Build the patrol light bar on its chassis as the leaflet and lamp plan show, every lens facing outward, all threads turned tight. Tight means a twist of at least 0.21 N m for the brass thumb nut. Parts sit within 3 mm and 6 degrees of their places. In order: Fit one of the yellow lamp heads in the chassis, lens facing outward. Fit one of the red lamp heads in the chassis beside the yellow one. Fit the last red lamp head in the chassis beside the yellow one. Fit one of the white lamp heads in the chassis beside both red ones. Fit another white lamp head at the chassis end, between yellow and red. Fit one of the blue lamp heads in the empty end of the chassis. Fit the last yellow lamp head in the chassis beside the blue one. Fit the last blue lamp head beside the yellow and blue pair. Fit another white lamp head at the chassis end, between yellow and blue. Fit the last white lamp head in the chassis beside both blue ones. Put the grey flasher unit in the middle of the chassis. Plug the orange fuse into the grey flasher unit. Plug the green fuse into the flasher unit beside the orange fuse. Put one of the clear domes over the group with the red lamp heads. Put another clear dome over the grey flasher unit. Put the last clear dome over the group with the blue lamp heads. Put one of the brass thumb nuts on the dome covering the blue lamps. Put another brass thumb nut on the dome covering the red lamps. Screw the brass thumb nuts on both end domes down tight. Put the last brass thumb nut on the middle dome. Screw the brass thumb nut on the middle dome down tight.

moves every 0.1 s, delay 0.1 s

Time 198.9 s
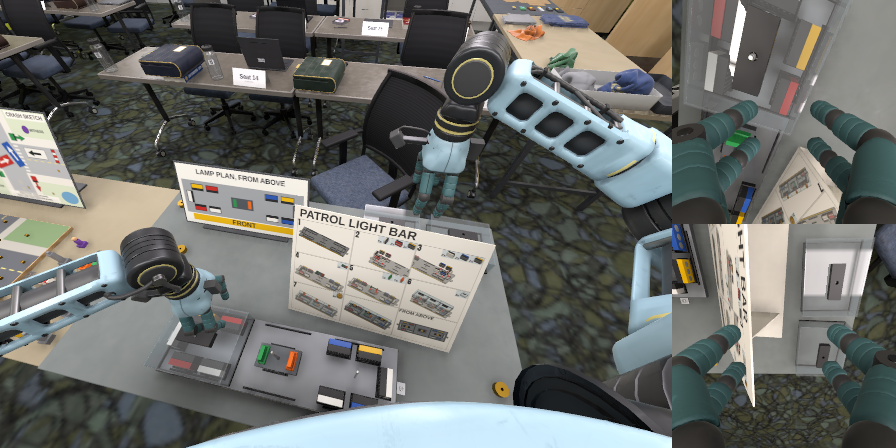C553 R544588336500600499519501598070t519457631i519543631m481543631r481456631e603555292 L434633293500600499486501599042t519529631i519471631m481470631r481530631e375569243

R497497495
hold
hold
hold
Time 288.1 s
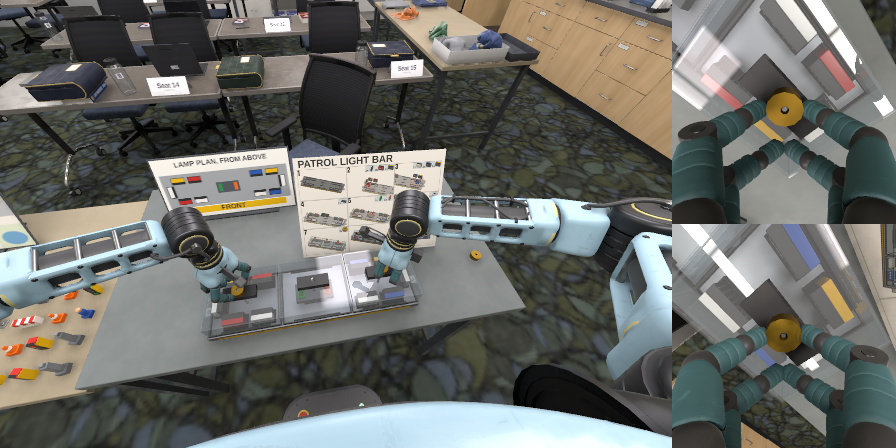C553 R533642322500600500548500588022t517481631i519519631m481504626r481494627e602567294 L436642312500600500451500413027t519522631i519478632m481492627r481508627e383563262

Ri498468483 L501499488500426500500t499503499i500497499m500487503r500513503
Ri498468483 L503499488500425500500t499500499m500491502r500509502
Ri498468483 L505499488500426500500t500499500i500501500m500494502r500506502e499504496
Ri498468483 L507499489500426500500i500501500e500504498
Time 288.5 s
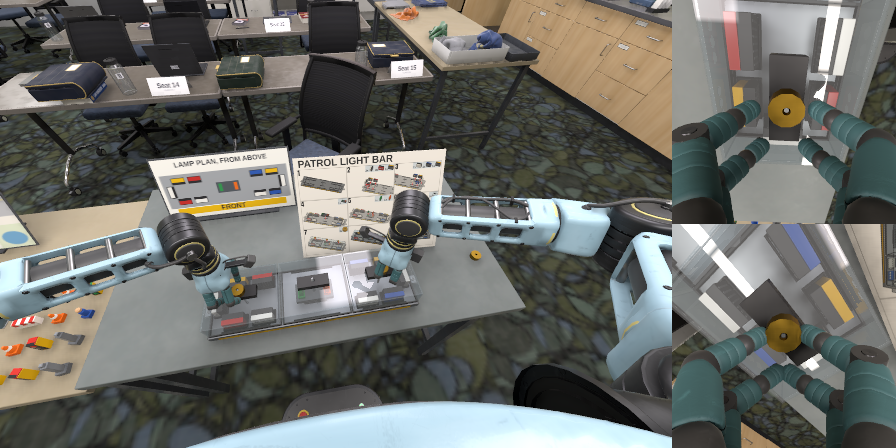C553 R533642322500600500548500588022t517481631i519519631m481504626r481494627e602567294 L436642308500600500531500405038t519527631i519473631m481478630r481522630e381565259

Ri498468483 L510499491500426500500e501505500
Ri498468483 L511500493500425500500t500499500e503507502
Ri498468483 L512499496500425500500m500499500r500501500e504508504
Ri498468483 L513499497500426500500e505509505
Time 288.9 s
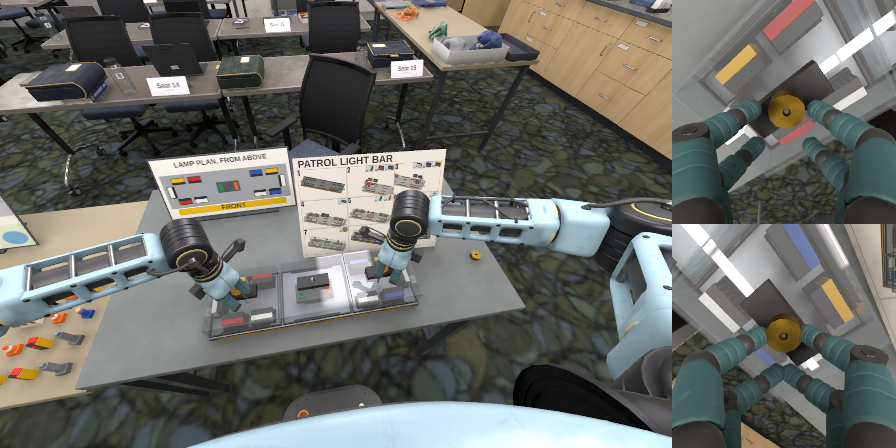C553 R533642322500600500548500588022t517481631i519519631m481504626r481494627e602567294 L438642305500600500592500461037t519527631i519474631m481475631r481525631e382567258

Ri497468483 L513499500500426500500e506509506
Ri497468483 L512499503500426500500
Ri497468483 L510500505500425500500
Ri497468483 L509500507500425500500
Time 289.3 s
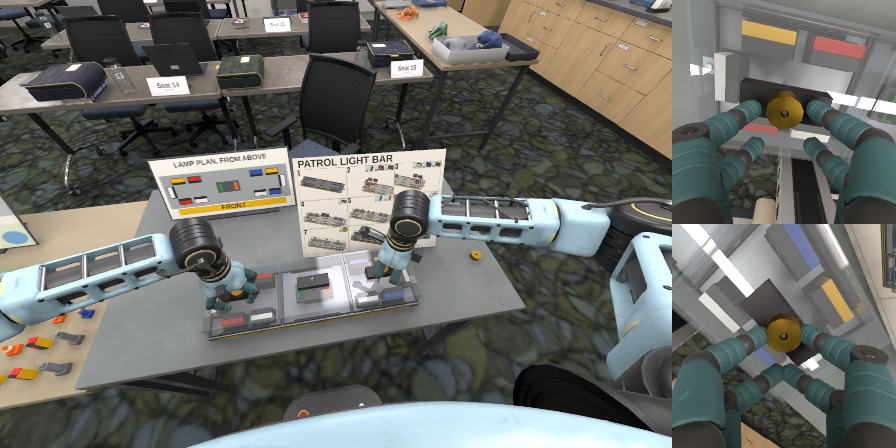C553 R533642322500600500548500588022t517481631i519519631m481504626r481494627e602567294 L442642305500600500590500544036t519526631i519474631m481474631r481526631e383570260

Ri497468483 L507500509501425500500
Ri497468483 L505499509501426500500
Ri497468483 L503499510500426500500
Ri497468483 L500499510500426500500e505507504
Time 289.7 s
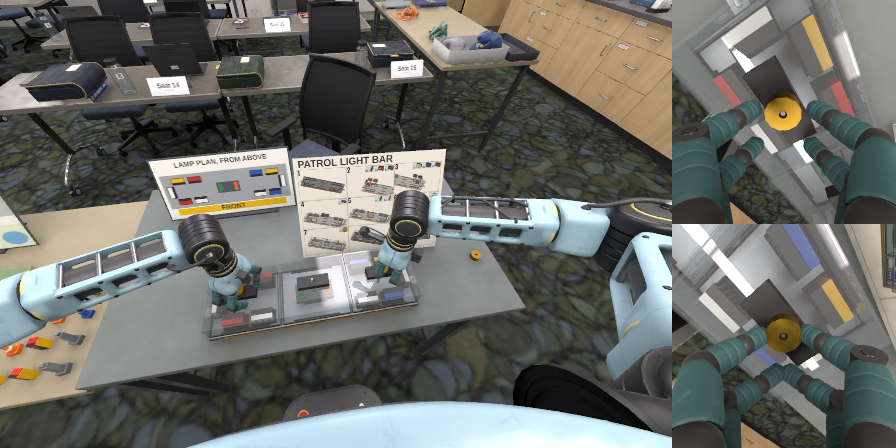C553 R533642322500600500548500588022t517481631i519519631m481504626r481494627e602567294 L444642308500600500525500597036t519526631i519474631m481474631r481526631e386573261

Ri496468483 L497500510500426500500e504506503
Ri496468483 L496500509500429500500
Ri496468483 L497499506500449500500
Ri496468483 L498499503
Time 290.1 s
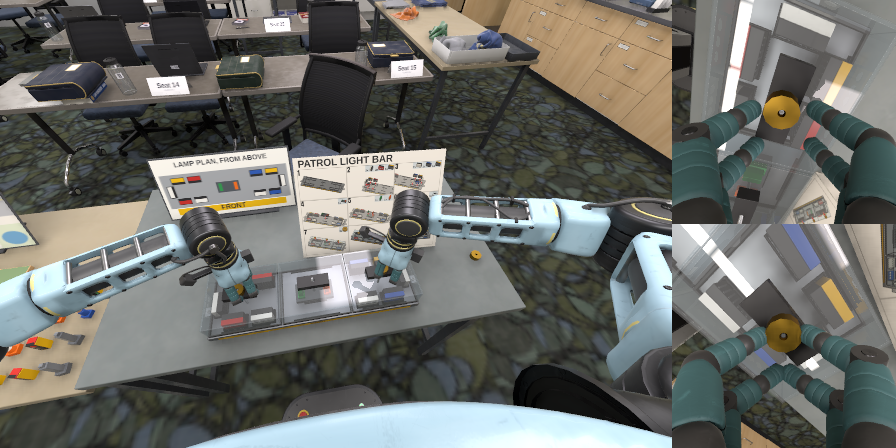C553 R533642322500600500548500588022t517481631i519519631m481504626r481494627e602567294 L444642312500600500444500583036t519526631i519474631m481474631r481526631e387576262

Ri496468483
Ri496468483
Ri496468483
Rt503521491i496468483
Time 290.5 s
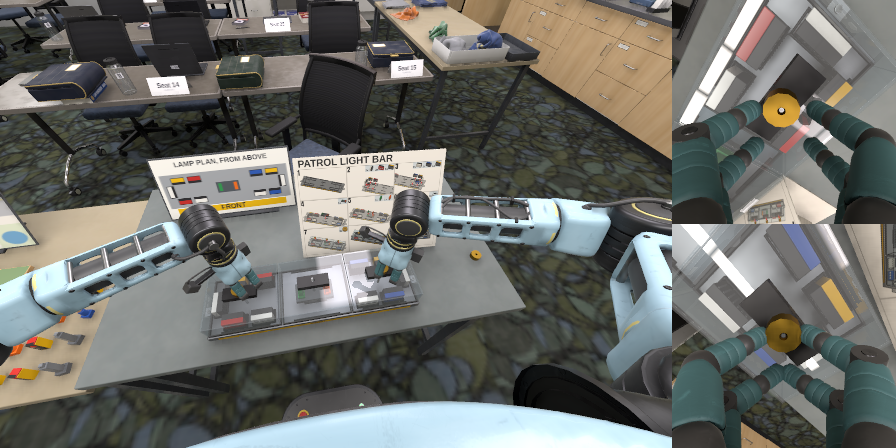C553 R533642322500600500548500588022t517481631i519519631m481504626r481494627e602567294 L443642313500600500426500567036t519526631i519474631m481474631r481526631e387576262

Ri495468483 Lt500489500i500512500m500512500r500488500
Ri495468483
Ri495468483 Lt500488500i500512500m500512500r500488500
Rt501521491i495468483 Lt500500499i500505498m500502498r500497498
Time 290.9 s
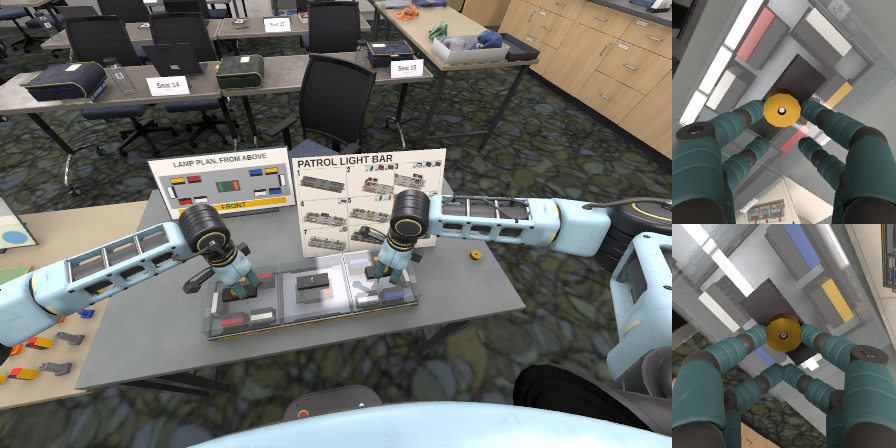C553 R533642322500600500547500588022t518481631i519519631m481504626r481494627e602567294 L443642313500600500426500567024t519519631i519478632m481481631r481519631e387576262

R501500499i495468483 L502500497500513500500t500495496i500513494m500507495r500493495
Ri495468483 L504500494501535500500t500490494i500521490m500513492r500486492
Ri495468483 L505500491501555500500t500489495
Ri495468483 L504499489501567500500t500486496i500522492m500511496r500489496
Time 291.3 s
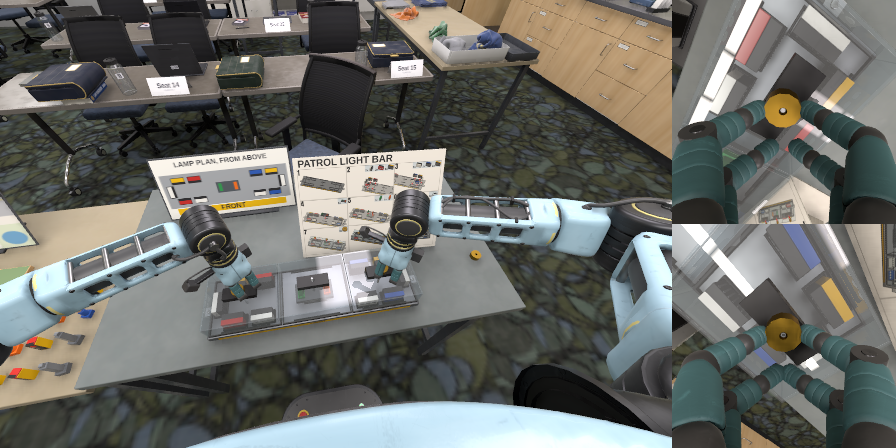C553 R533642322500600500547500588022t518481631i519519631m481504626r481494627e602567294 L444642312500600500436500577023t519519630i519480631m481490627r481509627e387576262

Ri495468483 L502499488500572501500
Ri495468483 L500499488500574501500
Ri495468483 L497499488500574500500i500522491r500493497
Ri495468483 L494499489500574500500e493487496
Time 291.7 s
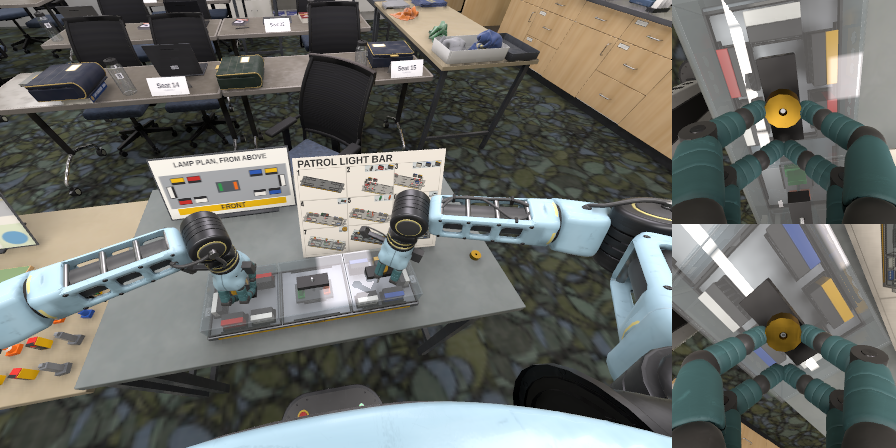C553 R533642322500600500547500588022t518481631i519519631m481504626r481494627e602567294 L445642309500600500509500600022t519518630i519480631m481494627r481506627e386574262

Ri495468483 L492499490500574500500
Ri495468483 L490499491500574500500
Ri495468483 L489499494500574500500
Ri495468483 L488499496500574500500
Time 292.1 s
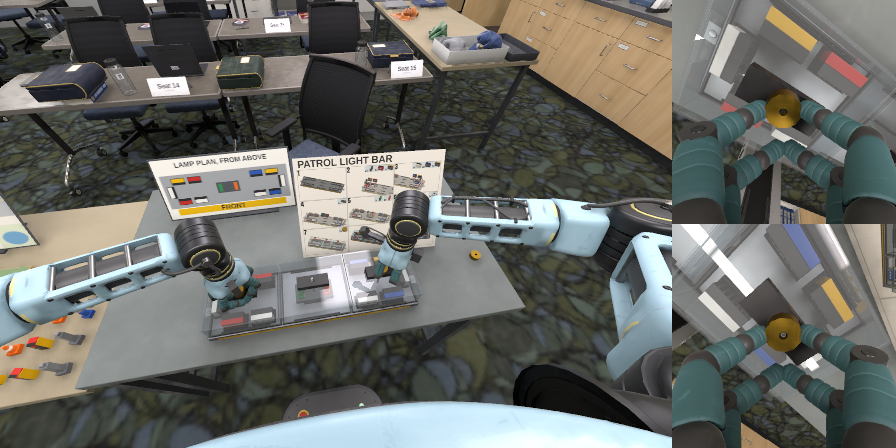C553 R533642322500600500547500588022t518481631i519519631m481504626r481494627e601567294 L443642306500600500581500559022t519518631i519480631m481494627r481506627e383571260

Ri495468483 L487499499500574500500
Ri495468483 L487499502500574500500
Ri495468483 L490499503501561500500
Ri495468483 L493499502501538500500
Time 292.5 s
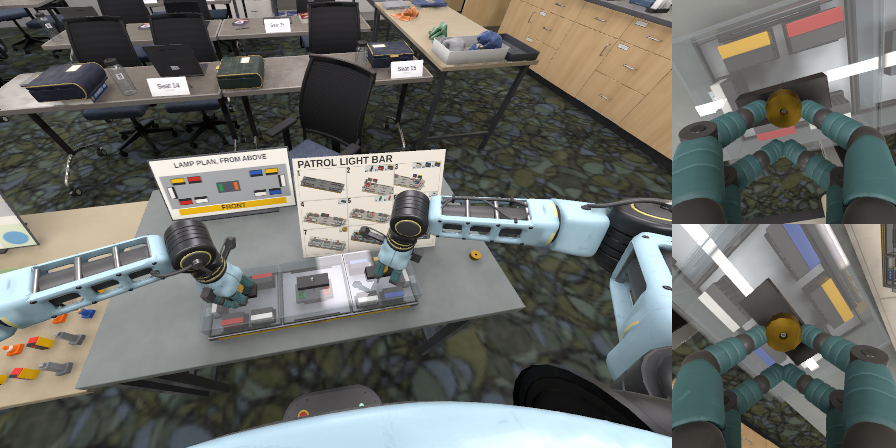C553 R533642323500600500547500588022t518481631i519519631m481504626r481494627e602567295 L439642305500600499598499478022t519519631i519481631m481494627r481506627e382568258

Ri495468483
Ri495468483 L499499501500506500500
Ri494468483
Ri494468483
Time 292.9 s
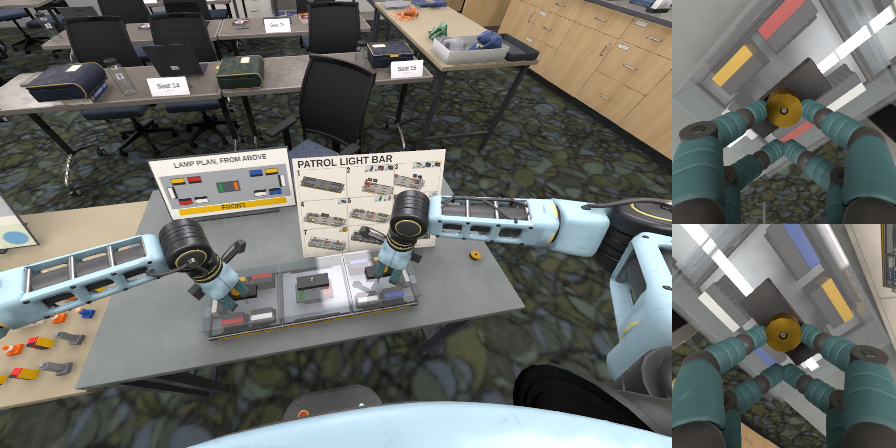C553 R533642322500600500547500588022t518481631i519519631m481504626r481494627e602567294 L438642305501600500585499448022t520519631i519481631m481494627r481506627e381567258

Ri494468483
Ri494468483 L499499500501501501500t499483493i501524490m500510495r500490495
Ri494468483 L499499501501506501500t499479491i501529486m500516491r500484491
Ri494468483 L498499502501512500500t499479490i501530485m500516490r500484490
Ri494468483 L497499502500516500500i501530485r500484490
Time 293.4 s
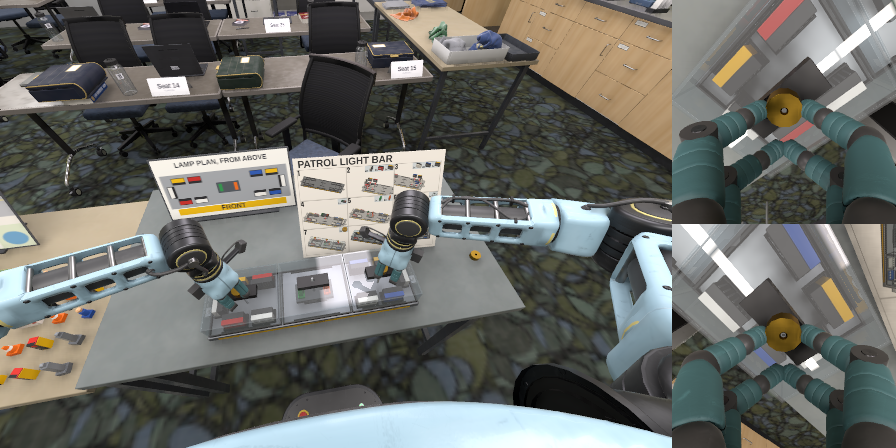C553 R533642322500600500547500588022t518481631i519519631m481504626r481494627e602567294 L437642305500600500584500446022t520519631i519481631m481494627r481505627e381567258

Ri494468483 L497499502500518500500
Ri494468482 L497499502500518500500
Ri494468483 L498499502500518500500e500495503
Ri494468483 L498499502501513500500
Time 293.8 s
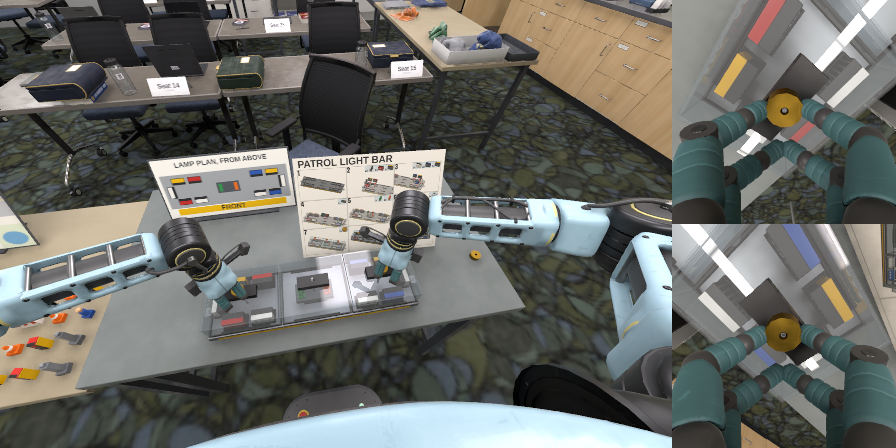C553 R533642322500600500547500588022t518481631i519519631m481504626r481494627e602567294 L437642306500600499573499431022t520519630i519481631m481495626r481505626e381567258

Ri494468483
Ri494468483 Li501530485
Ri494468483 Li502530485
Ri494468483 Li502530485
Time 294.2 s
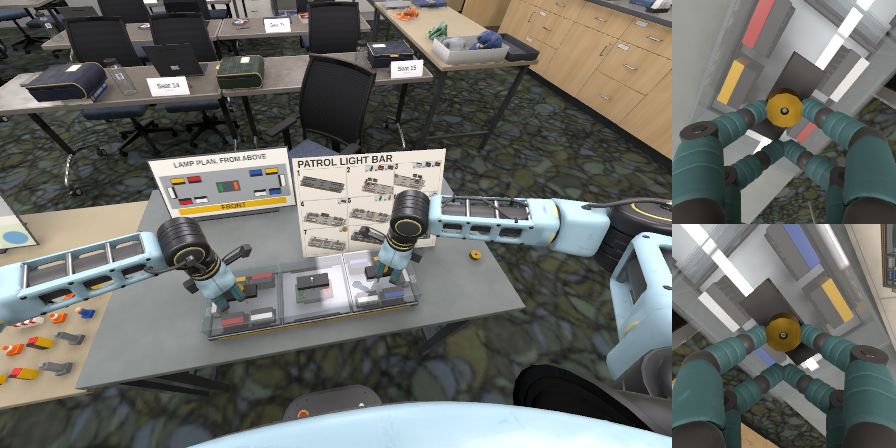C553 R533642322500600500547500588022t518481631i519519631m481504626r481494627e602567294 L436642306500600500565500424022t521519630i519481631m481495626r481505626e381565258

Ri494468483 L500499500500501500500i502530485
Ri494468483 L500500499500500500500i502530485
Ri494468483 Li502530485
Ri494468483 Lt498479491i502530485
Ri494468483 Li502530485
Ri494468483 L500500499500500500500i503530485
Ri494468483 Li503530485
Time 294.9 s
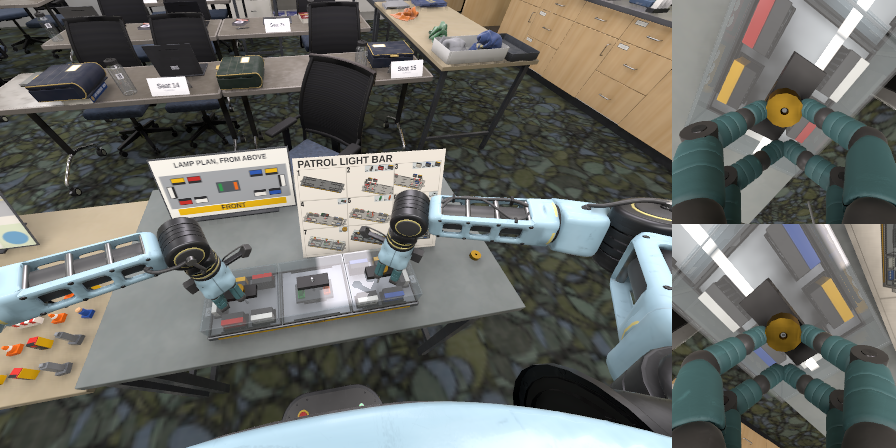C553 R533642322500600500547500588022t518481631i519519631m481504626r481494627e602567294 L436642306500600500566500425022t520519630i519481631m481495626r481505626e381565258

Ri494468483
Rt502521491m500485490r500516490 Lm500515491r500485491
Rt501515495i500476490m500490494r500511494 Lt499485495i500522491m500510494r500490494
Rt500505499i500493498m500499499r500502499 L500499500500502500500t499495499i500507498m500501498r500499498
Rt500499500i500501500m500504500r500496500 L500499501t500501500i500499500m500496500r500504500
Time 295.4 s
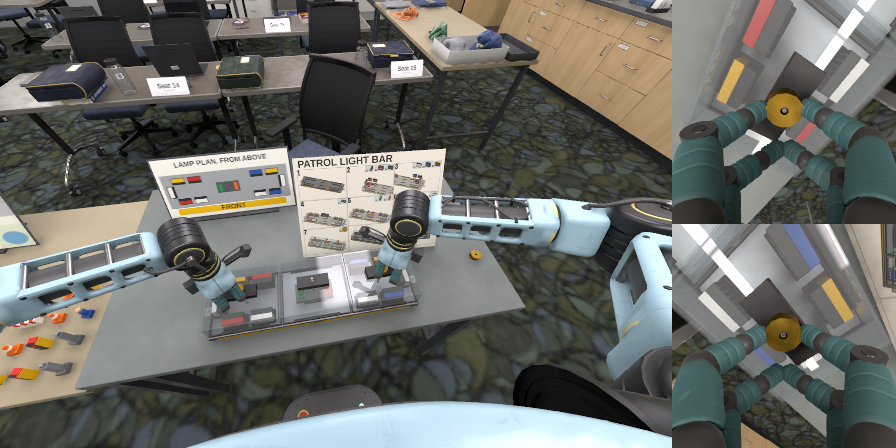C553 R533642322500600500547500588022t518481631i519519631m481505626r481494627e602567294 L436642306500600500566500425022t521519631i519481631m481494626r481506627e381565258

Rt500497500i500503500m500506500r500494500 L500499501500503500500t500503500i500496500m500494501r500506501
Rt500495500i500505500m500508501r500491501 Lt500505499i500495499m500491501r500509501
Rt501482500i500519500m500525504r500476504 Lt499511499i500489499m500482503r500518503
R501499500500499500500t501476499i500530499m500532504r500469504 L500499498500500500500t498511500i500492500m500483503r500517503
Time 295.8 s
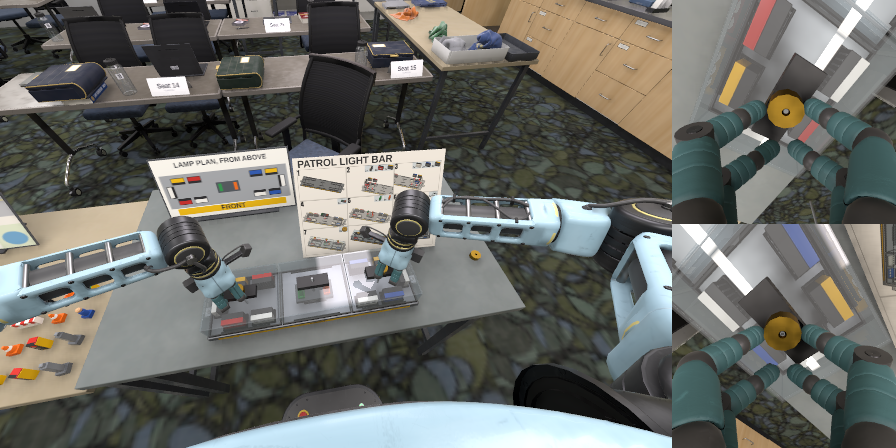C553 R533642322500600500548500588031t517476631i519523631m481512627r481486627e602567294 L436642307500600500565500424031t521524630i519477631m481487627r481513627e381565258

R506496502500495500500t501483500i500521500m500528503r500474503 L499495493t498504501m500486503r500514503
R514493505500488500500t501493500i500509500r500484501 L498490487t499499501i500499501m500492502r500508502
R529490511500475500500i500499500m500508500 L497482477
R544490517500462500500i500498500 L496478471
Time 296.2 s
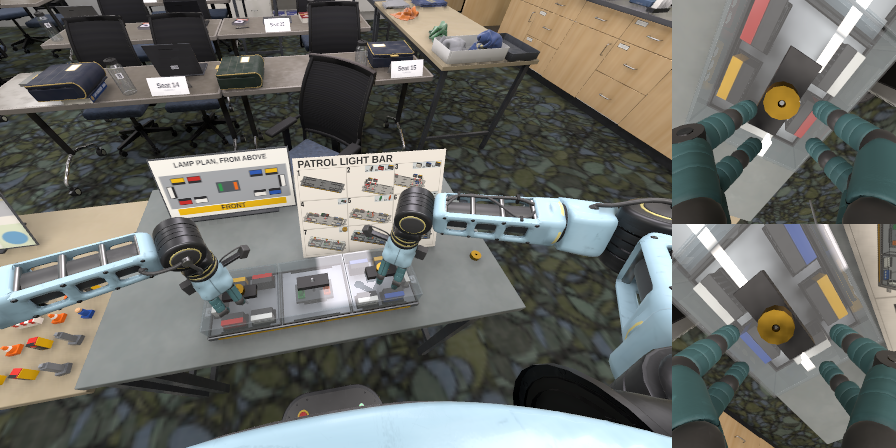C553 R536641323500600499541500591073t519456631i519545631m481542631r481458631e603566293 L436640304500600500565500424044t519531631i519470631m481471630r481529631e380565257

R559493523500449500500 L496478471
R569498528500441500500 L496482476
R574504530500435500500 L498489485
R576509532501433500500
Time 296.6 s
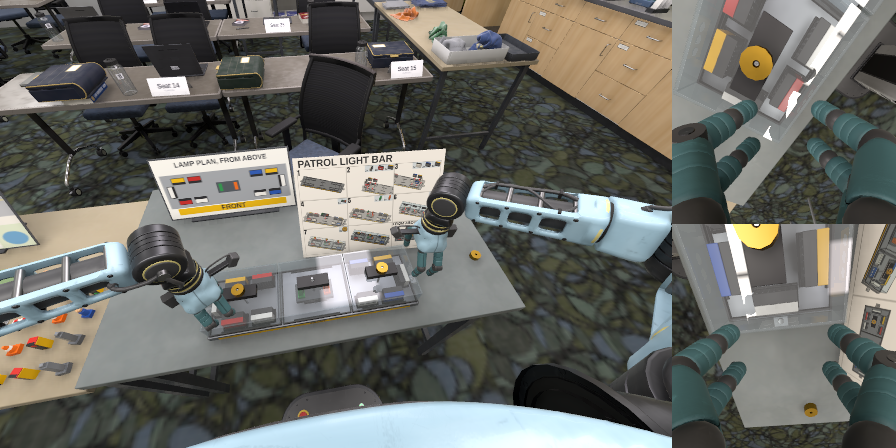C553 R555639332500600499485501599071t519456631i519544631m481544631r481457631e611562286 L434633296500600500565500424043t519530631i519470631m481470631r481529631e376561250

R576516532501433500500
R576521531501434500500e504497495
R574526530501435500500e499502501
R572528529501437499500e494506507
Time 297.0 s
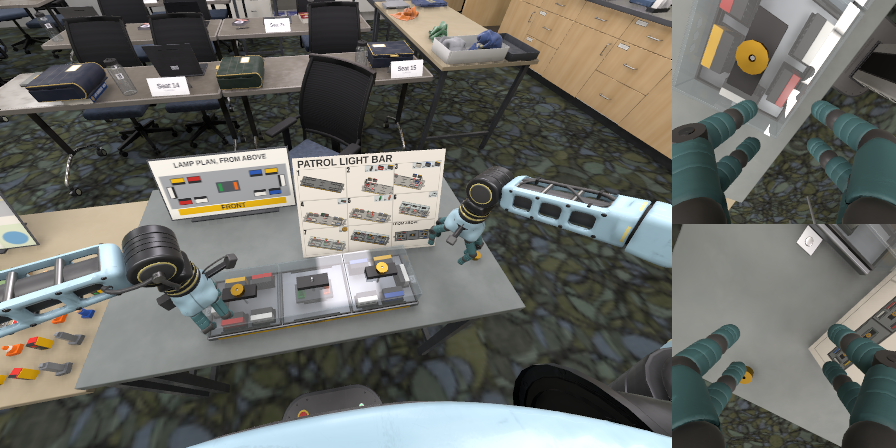C553 R580645342499600499421500561071t519456631i519544631m481544631r481457631e615560281 L434633295500600500565500424043t519530631i519470631m481470631r481529631e376561248

R566530526501442499500
R558530522501449499500
R543526517502462499500
R528519511502474499500
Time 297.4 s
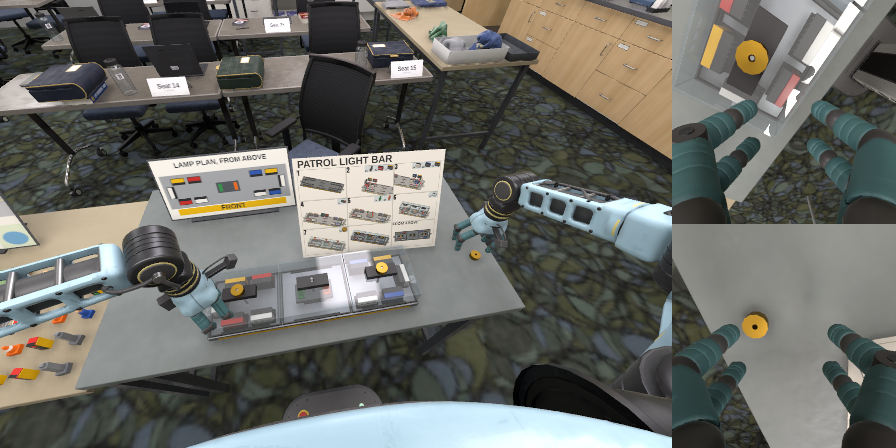C553 R602655351499600499400499501071t519456631i519544631m481544631r481457631e612564284 L434633295500600500565500424043t519530631i519470631m481470631r481529631e376561248

R514511505
R505505502
R501501500501498499500
hold
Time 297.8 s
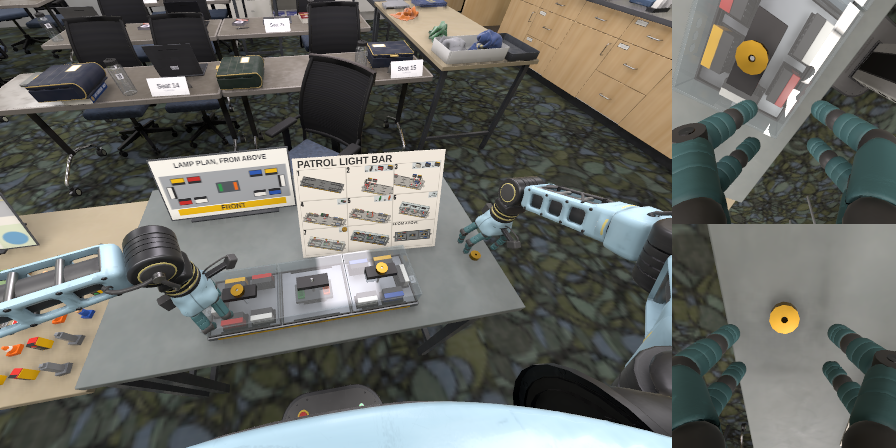C553 R607659353500600500401500484071t519456631i519544631m481544631r481457631e609567286 L434633295500600500565500424043t519530631i519470631m481470631r481529631e376561248

R499500499
Ri500499500m500498500r500501500
R499502499t500511500i500488500m500488500r500512500
R499505498
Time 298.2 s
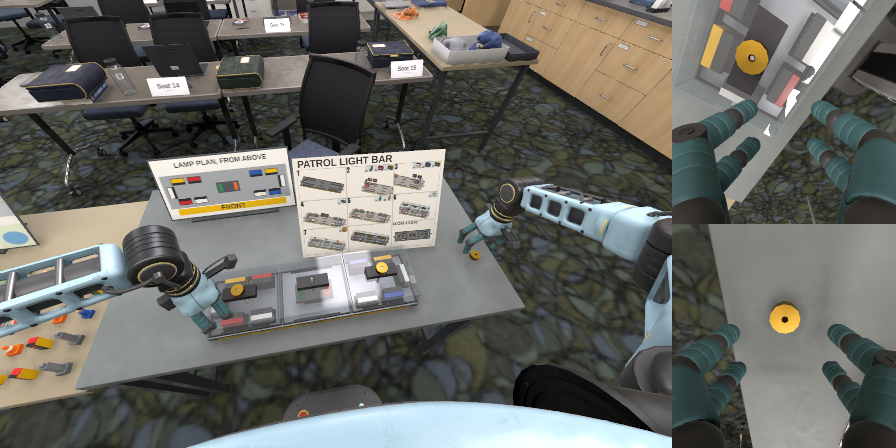C553 R607659353500600500401500484071t519456631i519543631m481543631r481457631e609567286 L434633295500600500565500424043t519530631i519470631m481470631r481529631e376561248

R499511498t500511500i500488500m500488500r500511500
R499517497t500512500i500488500m500488500r500512500
R499518498t500512500i500488500m500488500r500512500
R499516498t500513500i500488500m500488500r500513500
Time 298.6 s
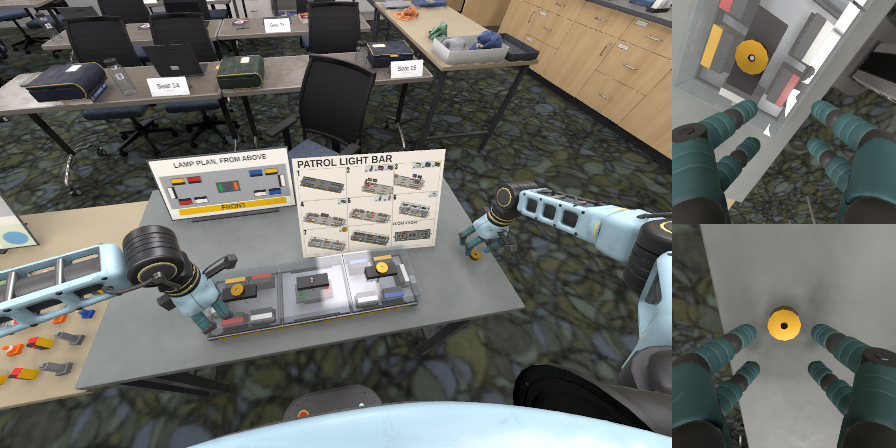C553 R607663353500600500401500484040t519472632i519528631m481528631r481472632e608568287 L434633295500600500565500424043t519530631i519470631m481470631r481529631e376561248

R499510498t500506500i500494500m500494500r500506500
R500505499t500505498i500492498m500493498r500508498
Rt500510496i500484494m500487495r500514494
Rt500515493i500477490m500480491r500521490
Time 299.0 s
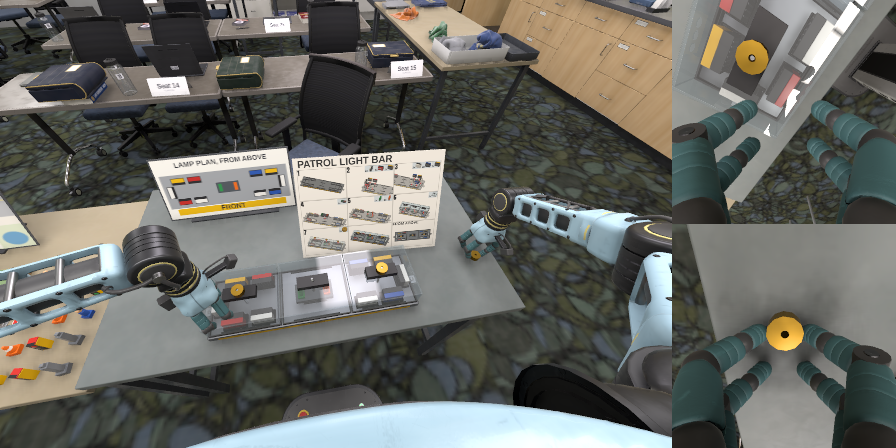C553 R607666353500600500401500484025t519480631i519521631m481518630r481482631e607571288 L434633295500600500565500424043t519530631i519470631m481470631r481529631e376561248

Rt500514495m500484493r500516493
Rt500515495i500476491m500489496r500511496
Rr500507497
Rr500507497
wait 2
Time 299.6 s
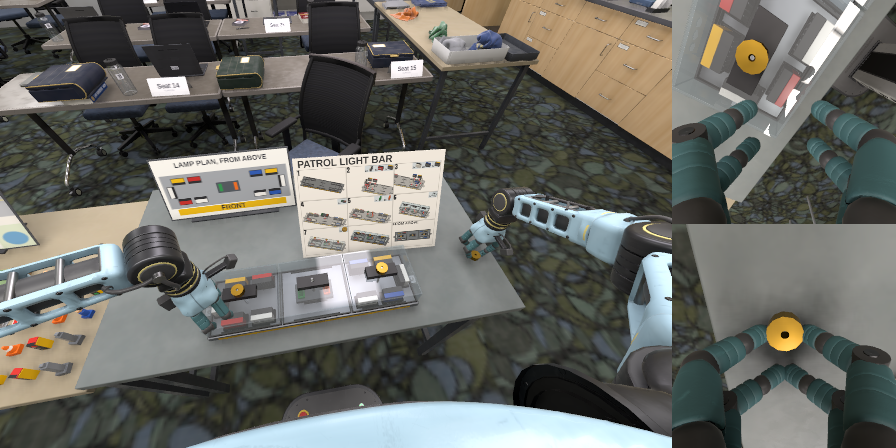C553 R607667353500600500401500484023t519481630i519520631m481506626r481494626e606571288 L434633295500600500565500424043t519530631i519470631m481470631r481529631e376561248

R494494497500497500500
R487488495500494500500
R474477491500488500500
R461469487500482500500
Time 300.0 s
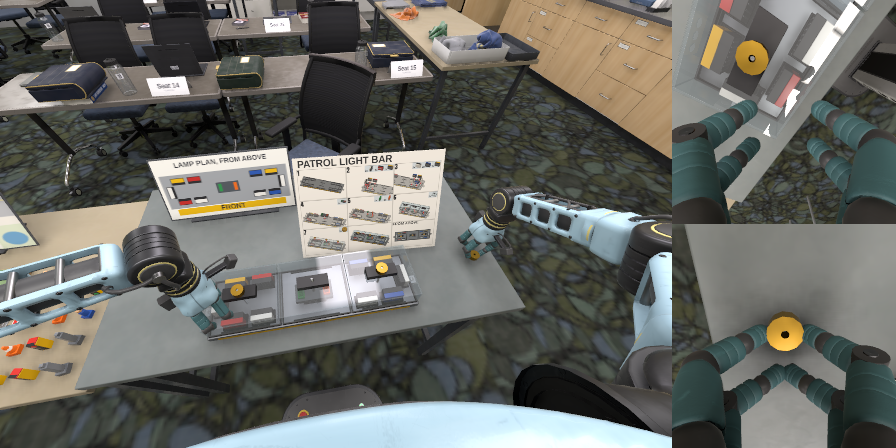C553 R605665352500600500402500480023t519481630i519520631m481506627r481494626e607570287 L434633295500600499565500424043t519530631i519470631m481470631r481529631e376561248

R446463482500475500500e513479491
R436461479500470500500
R430462477499467500500
R427464476499465500500
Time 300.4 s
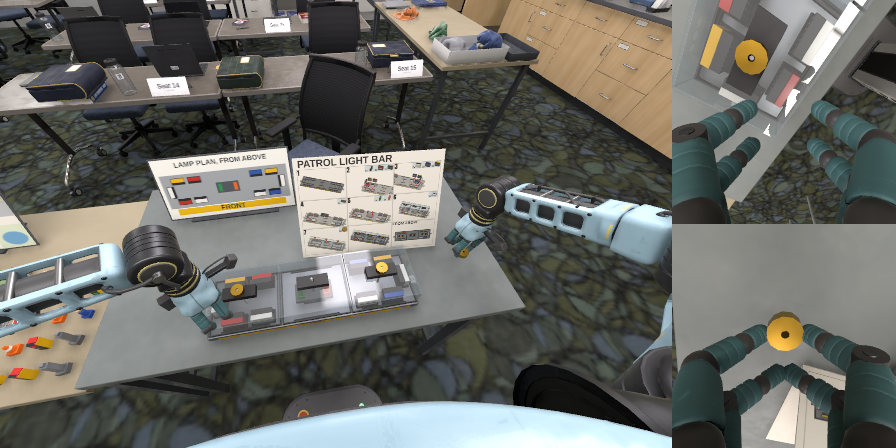C553 R587653347501600501412501453023t519481630i519520631m481506627r481494626e612563284 L434633295500600499565500424043t519530631i519470631m481470631r481529631e376561248

R425465476499465500500
R425465476499465500500
R425466476499465501500
R424469475499464501500e480494525
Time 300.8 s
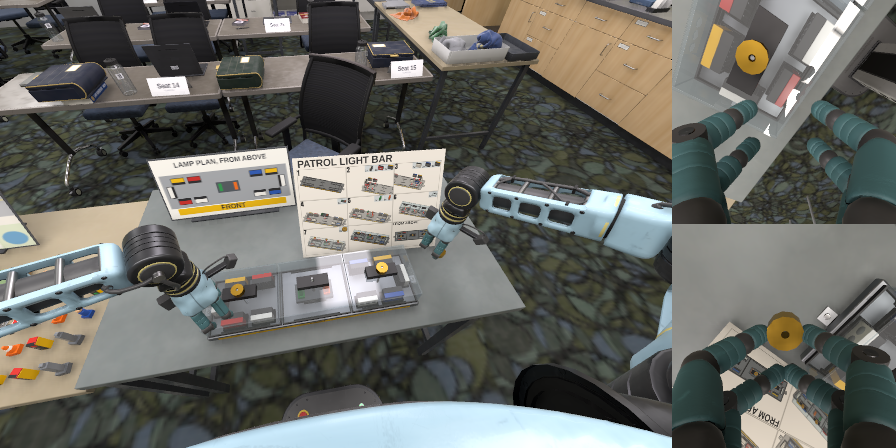C553 R563642340501600501436501423023t519481630i519520631m481506627r481494626e611561285 L434633295500600499565500424043t519530631i519470631m481470631r481529631e376561248

R423474475499464501500
R422481475499463500500
R421489474500462500500
R420496474500462500500
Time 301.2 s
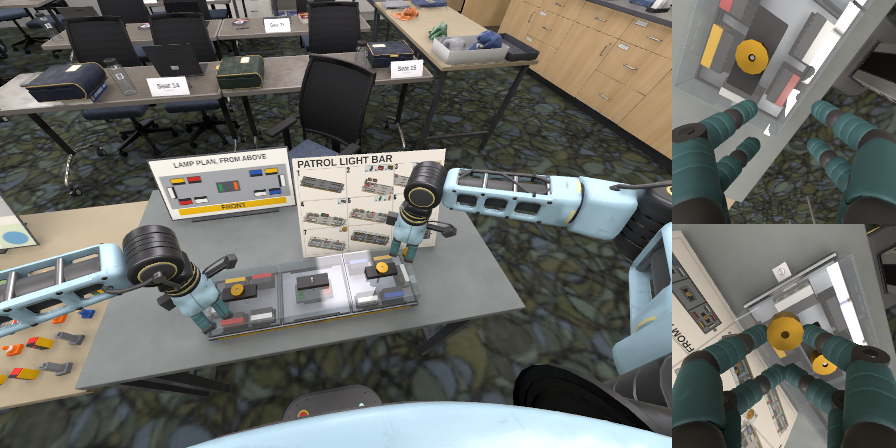C553 R537634332501600500473500404023t519481630i519520631m481506627r481494626e604560294 L434633295500600500565500424043t519530631i519470631m481470631r481529631e376561248

R419499473500462501500
R419501473499462501500e438507531
R419501473500462501500e433505527
R421502474500463501500
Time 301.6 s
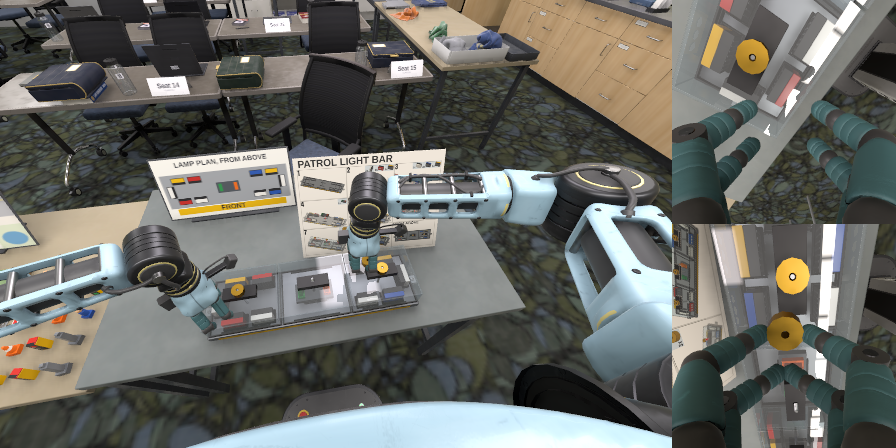C553 R511634324501600500517500401023t519481630i519520631m481506627r481494626e586563306 L434633295500600500565500424043t519530631i519470631m481470631r481529631e376561248

R426503476500465501500
R435505478500469501500
R450507483500476501500
R467507488500484501500
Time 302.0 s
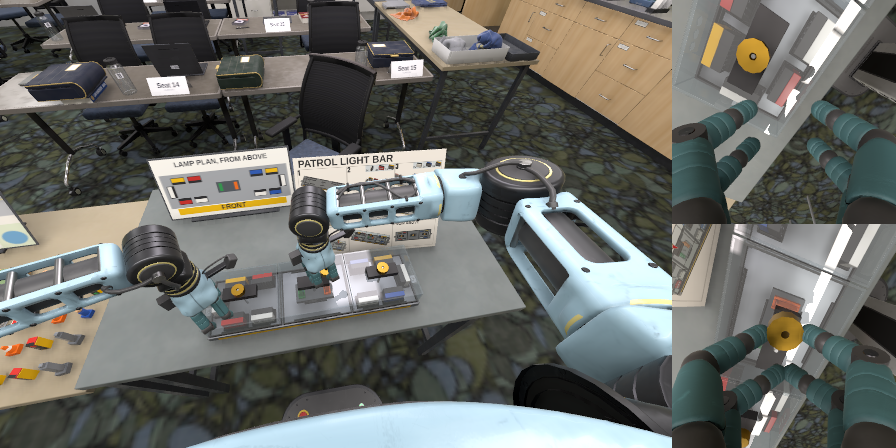C553 R487635316501600500553499415023t519481630i519520631m481506627r481494626e564564311 L434632295500600500565500424043t519530631i519470631m481470631r481529631e376561248

R483505494i500476489
R494502497501496502500 L502499499
hold
hold
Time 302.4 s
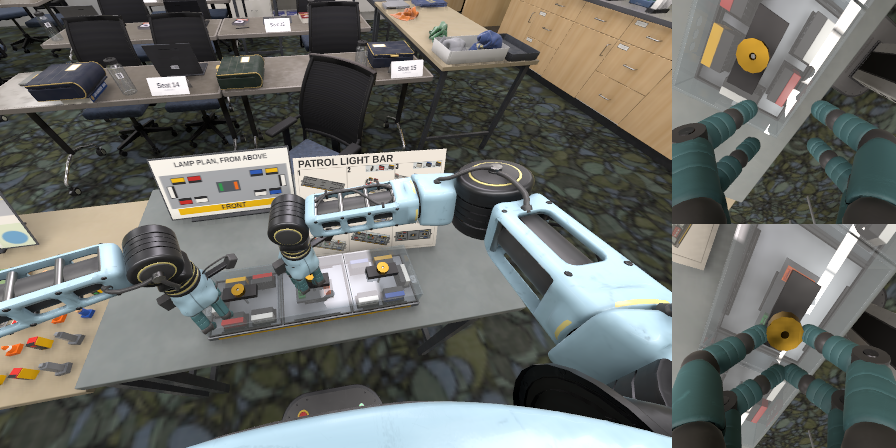C553 R480637314500600500562500422023t519481630i519520631m481506627r481494626e555566311 L435632295500600500565499424043t519530631i519470631m481470631r481529631e376561248

hold
R501501499
R502503499500501500500
R503506499
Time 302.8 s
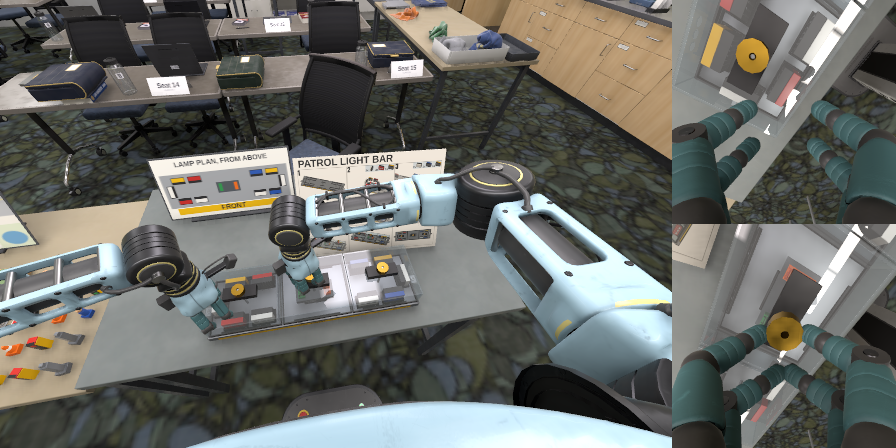C553 R480637314500600500563501422023t519481630i519520631m481506627r481494626e555566311 L434632295500600500565499424043t519530631i519470631m481470631r481529631e376561248

R503507499
R502508499
R502507499
R501506499
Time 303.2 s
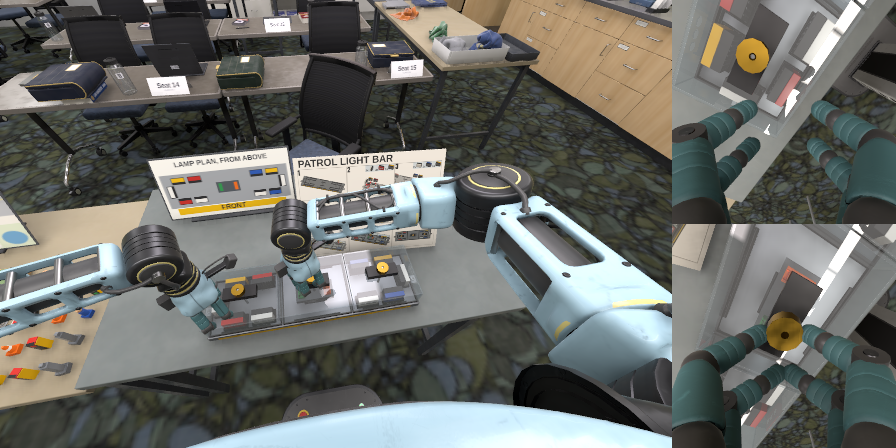C553 R481639314500600500562500421023t519481630i519520631m481506627r481494626e555567311 L434632295500600500565499424043t519530631i519470631m481470631r481529631e376561248

R501505499
hold
hold
R500500499
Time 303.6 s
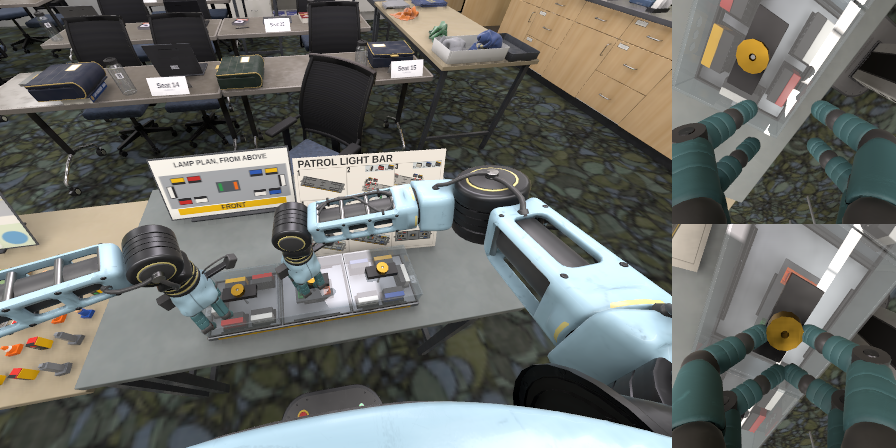C553 R481641314500600500562500421023t519481631i519520631m481506627r481494626e555568311 L434632295500600500565499424043t519530631i519470631m481470631r481529631e376561248

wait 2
R499500503500524500500
R497500507500548500500e495503499
R497500510500567500500t500514496i500477490m500493497r500506497
R499501511500573500500
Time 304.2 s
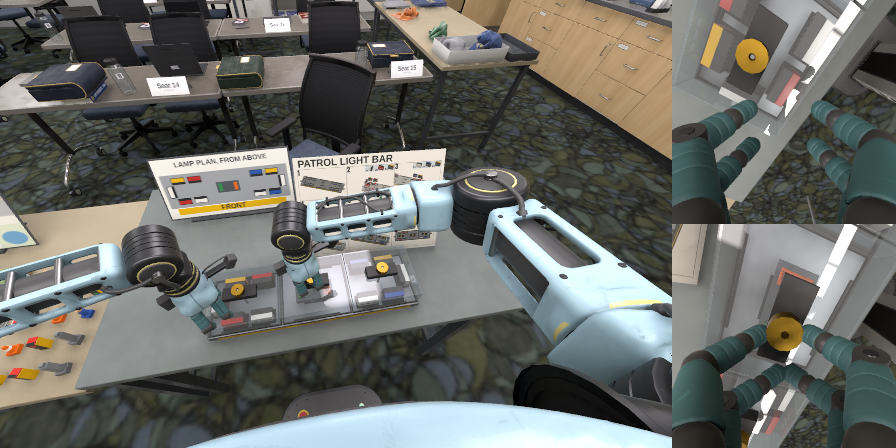C553 R480641315500600500544500410023t519481630i519520631m481506627r481494626e555569311 L434632295500600500565500424043t519530631i519470631m481470631r481529631e376561248

R502501512500575500500
R505500511500576501500
R508500510500576501500
R510501508500576500500e509508497
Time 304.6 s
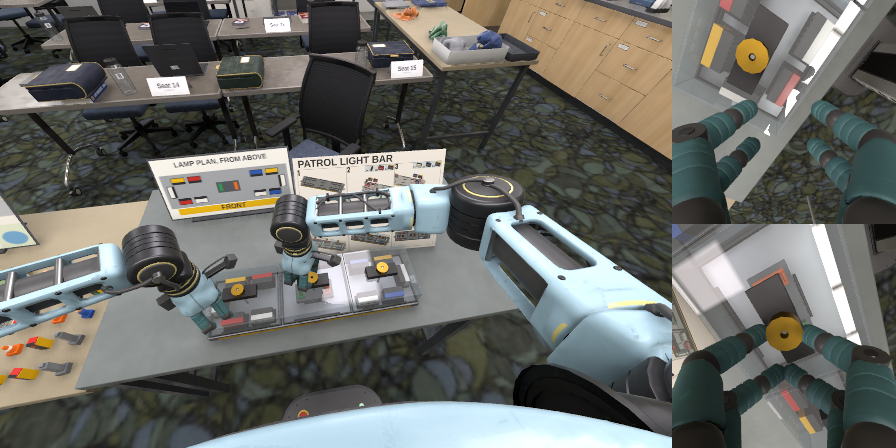C553 R480641319500600500461500408023t519481631i519520630m481506627r481494626e555572310 L434633295500600500565499424043t519530631i519470631m481470631r481529631e376561248

R511501506500576500500e510508497
R513501504500576500500e511508497
R513501501500576500500e512510496
R514501498500576500500
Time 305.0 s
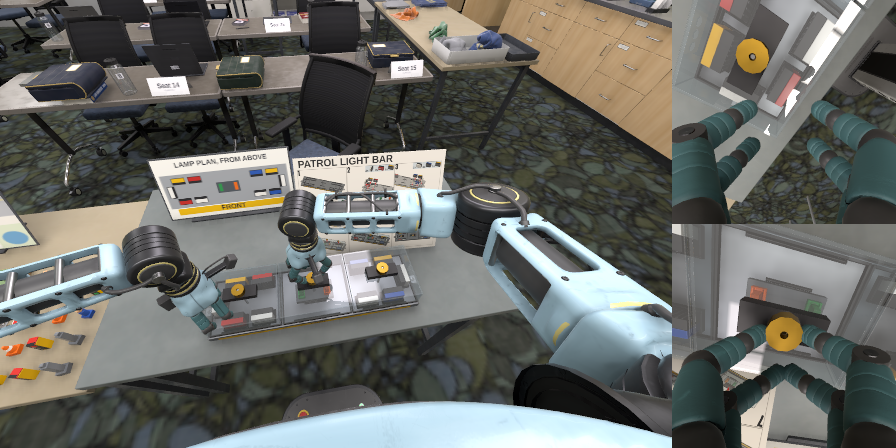C553 R484641322500600500405500470023t519481631i519520630m481506627r481494626e558575309 L434633295500600500565499424043t519530631i519470631m481470631r481529631e376561248

R513501495500576500500t500514495i500478491m500494497
R512501492500576500500
R510501490500576500500
R508500488500576500500e508515492
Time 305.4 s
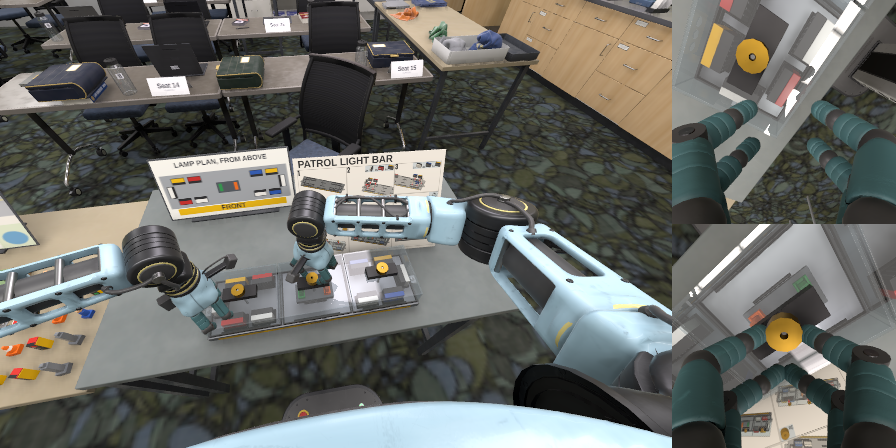C553 R487641321500600500416500554023t518481631i519520630m481506627r481494626e562579307 L434633295500600500565499424043t519530631i519470631m481470631r481529631e376561248

R506500487500575500500e506515492
R503501486500575500500e503516491
R500501486500576500500e499518490
R497501486500576500500e496519489
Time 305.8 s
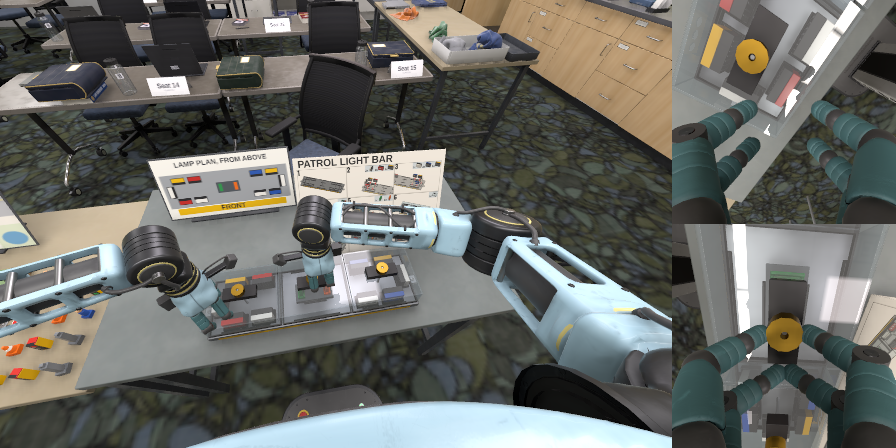C553 R489641317500600500487500599023t518481631i519520631m481506627r481494626e565584304 L434633295500600500565499424043t519530631i519470631m481470631r481529631e376561248

R494501487500576500500e492520488
R492501488500576500500e489521487
R490500491500576500500e487520487
R489500493500571500500
